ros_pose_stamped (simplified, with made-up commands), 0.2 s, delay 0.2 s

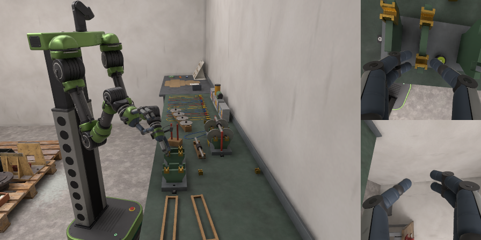R 606 -462 1255, 90 -44 -3, 1 -3 100, 32, tips 0 -25 145, 12 24 147, -12 24 147. L 566 -152 965, 34 9 -94, 30 -95 1, 31, tips 0 24 146, 12 -23 147, -12 -23 147. Base. Camera 956 -1307 1600, -24 91 -35, 97 25 -2
right_pose: {position: {x: 0.6063, y: -0.4619, z: 1.2547}, orientation: {x: 0.612, y: 0.373, z: 0.376, w: 0.588}}
right_gripper: {position: 0.0320}
right_thumb: {thumb_x: 0.0000, thumb_y: -0.0250, thumb_z: 0.1451}
right_index: {index_x: 0.0115, index_y: 0.0240, index_z: 0.1466}
right_middle: {middle_x: -0.0115, middle_y: 0.0242, middle_z: 0.1466}
left_pose: {position: {x: 0.5657, y: -0.1519, z: 0.9650}, orientation: {x: -0.972, y: -0.149, z: -0.178, w: 0.021}}
left_gripper: {position: 0.0305}
left_thumb: {thumb_x: 0.0000, thumb_y: 0.0244, thumb_z: 0.1458}
left_index: {index_x: 0.0115, index_y: -0.0230, index_z: 0.1467}
left_middle: {middle_x: -0.0115, middle_y: -0.0233, middle_z: 0.1469}
base: {forward: 0.0000, left: 0.0000, turn_left: 0.000}

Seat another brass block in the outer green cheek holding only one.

right_pose: {position: {x: 0.6391, y: -0.3984, z: 1.1856}, orientation: {x: 0.749, y: 0.171, z: 0.360, w: 0.529}}
right_gripper: {position: 0.0340}
right_thumb: {thumb_x: 0.0000, thumb_y: -0.0262, thumb_z: 0.1451}
right_index: {index_x: 0.0115, index_y: 0.0252, index_z: 0.1466}
right_middle: {middle_x: -0.0115, middle_y: 0.0255, middle_z: 0.1465}
left_pose: {position: {x: 0.5691, y: -0.0862, z: 1.0197}, orientation: {x: -0.956, y: -0.081, z: -0.276, w: 0.052}}
left_thumb: {thumb_x: 0.0000, thumb_y: 0.0244, thumb_z: 0.1459}
left_index: {index_x: 0.0115, index_y: -0.0234, index_z: 0.1468}
left_middle: {middle_x: -0.0115, middle_y: -0.0232, middle_z: 0.1469}
base: {forward: -0.0001, left: 0.0000, turn_left: 0.000}
